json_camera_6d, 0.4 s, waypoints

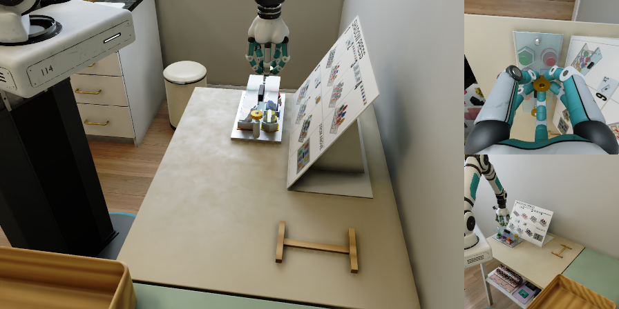R 98 -241 1109, 2 76 65, 50 55 -66, 25, tips 0 -20 146, 20 -6 146, 13 17 147, -12 16 146, -19 -6 146. Base. Camera 1418, -1 -78 -62
{"arm": {"position": [0.098, -0.241, 1.109], "rotation": [0.863, -0.343, 0.372, 0.505, 0.551, -0.664], "gripper": 0.025, "thumb": [0.000, -0.020, 0.146], "index": [0.020, -0.006, 0.146], "middle": [0.013, 0.017, 0.147], "ring": [-0.012, 0.016, 0.146], "little": [-0.019, -0.006, 0.146]}, "base": [0.000, 0.000, 0.000]}

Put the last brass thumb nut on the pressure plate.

{"arm": {"position": [0.096, -0.271, 1.164], "rotation": [0.773, -0.424, 0.472, 0.634, 0.498, -0.591], "gripper": 0.011, "thumb": [0.000, -0.010, 0.141], "index": [0.006, -0.002, 0.138], "middle": [0.001, 0.005, 0.138], "ring": [-0.003, 0.004, 0.138], "little": [-0.004, -0.001, 0.138]}, "base": [0.000, 0.000, 0.000]}
